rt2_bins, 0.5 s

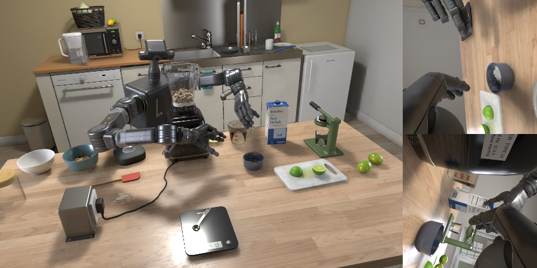R 632 -273 1027, 84 33 -43, -34 94 7, 96, tips 15 -12 123, 24 105 125, 6 107 125, -10 40 66, -21 39 60. L 668 -55 1056, 72 7 -69, -11 99 -1, 96, tips 15 12 123, 22 -105 124, 4 -106 125, -13 -107 122, -28 -105 102. Camera 1214 -1174 1628, -53 72 -45, 82 57 -5

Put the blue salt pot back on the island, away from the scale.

0 81 70 143 159 141 87 0 128 128 128 128 128 128 128 128 128 128 128 128 128 128 128 153 53 86 128 124 136 0 128 128 128 128 128 128 128 128 128 128 128 128 128 128 128
